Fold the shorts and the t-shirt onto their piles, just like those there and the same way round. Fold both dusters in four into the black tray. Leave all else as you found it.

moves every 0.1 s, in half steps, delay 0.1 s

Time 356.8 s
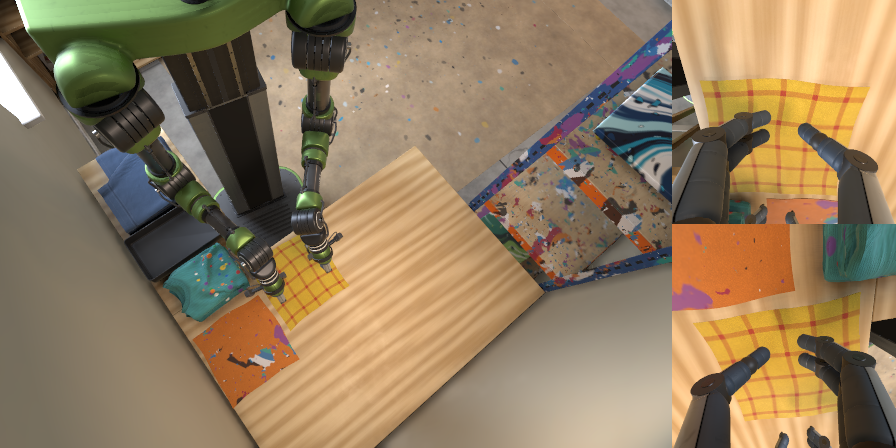C572 R471837300502600501447500585030t500476646i512523647m488523647e399786373 L506837324500600500556500417030t500524645i512477646m488477646e504786426

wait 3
R503508501 L503508501500498500500
R503516501500498500500 L501516502
R503528501 L502528504500496500500
R503536501501496502500 L500536504500494500500
R504542500 L501542506500494500500
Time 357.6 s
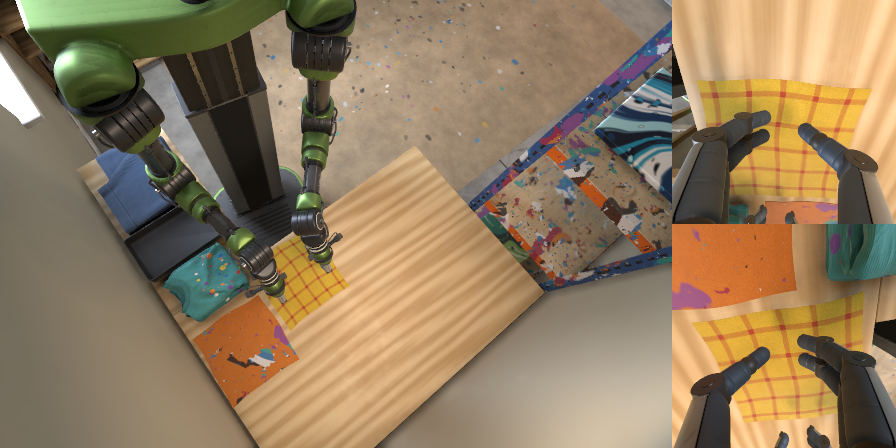C572 R471839300502600501446500584030t500476646i512523647m488523647e399786373 L506839324500600500557500418030t500524645i512477646m488477646e504786426

R504542498500496500500 L500542504500494500500
R504538500500496500500 L502538504500494500500
R503530501 L502530504
R503518501
hold
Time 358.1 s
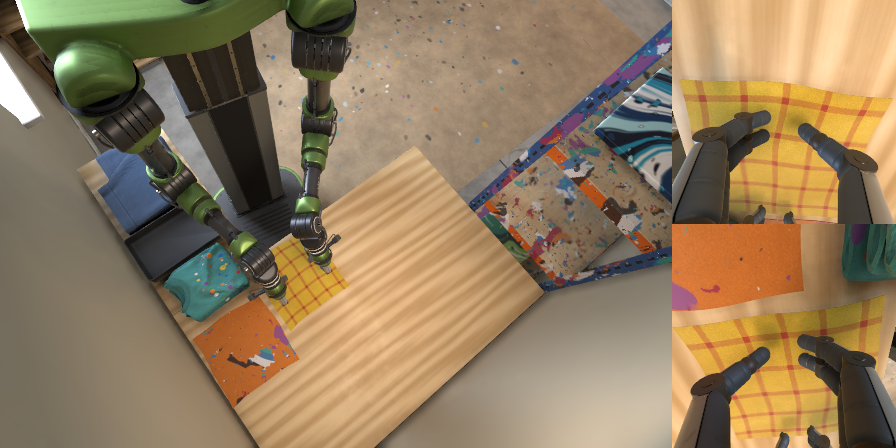C572 R472846299501600501444500583030t500476646i512523647m488523647e400786373 L505846324500600500560500420030t500524645i512477646m488477646e504786425

hold
R502502504
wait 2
L501504502
R502506504 L501506502
R502508504 L501508502
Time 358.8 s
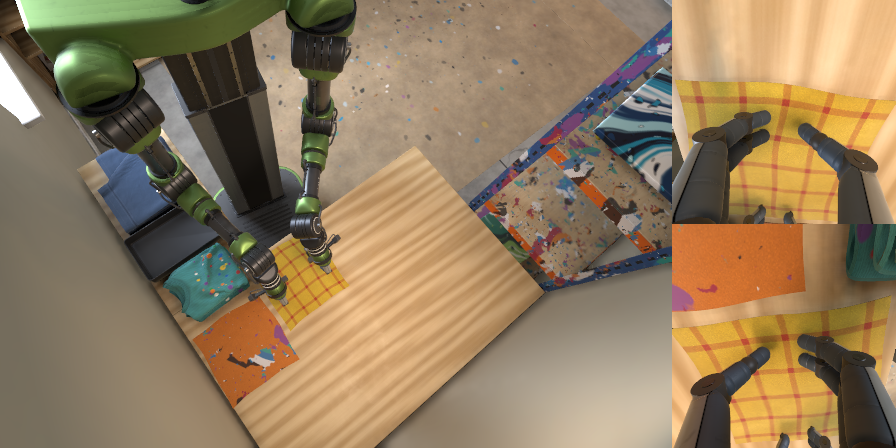C572 R472847299501600501444500583030t500476646i512523647m488523647e400786372 L505848325500600500560500420030t500524645i512477646m488477646e504786425

R502510504 L503510501
R501510502 L503510501
R501510502 L503510501
R501510502 L502510504
R502510504 L502510504
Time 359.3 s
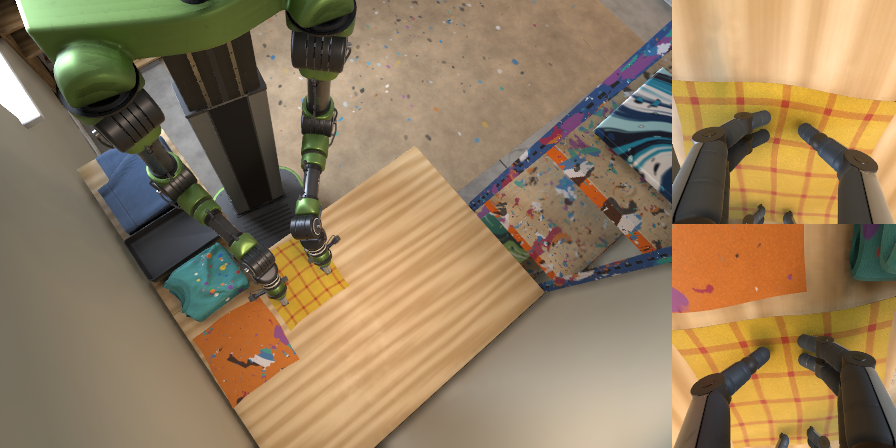C572 R472849299501600501444500583030t500476646i512523647m488523647e400787372 L505849324500600500560500420030t500524645i512477646m488477646e504786425

R503510503 L502512504
R502510504 L502512504
R502500504 L502500504
hold
hold
